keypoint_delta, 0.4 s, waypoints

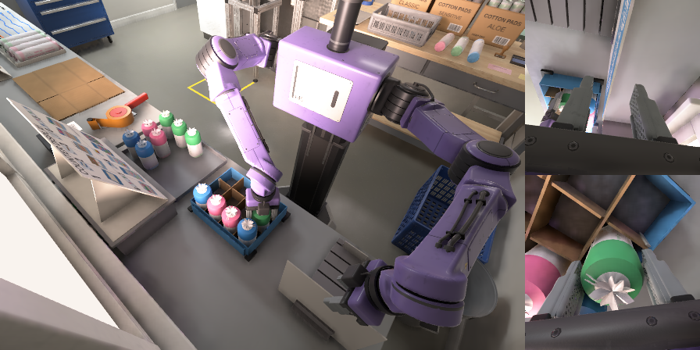R 29 716 419, 0 100 0, 100 0 9, 67. L 179 537 141, -25 95 21, -64 0 -77, 45. Base. Camera 808, 4 77 63, 100 -5 0

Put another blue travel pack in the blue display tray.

R500481500496500499504500500 L500500500
